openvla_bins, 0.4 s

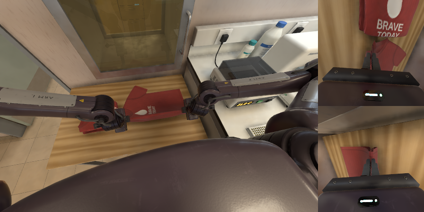R 164 23 648, -1 9 100, 17 98 -8, 3. L -198 80 614, -8 11 99, -16 -98 9, 5. Base. Camera 643, 0 -51 -86

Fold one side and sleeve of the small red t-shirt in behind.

129 134 129 132 127 129 0 129 134 129 135 129 129 15 128 128 128
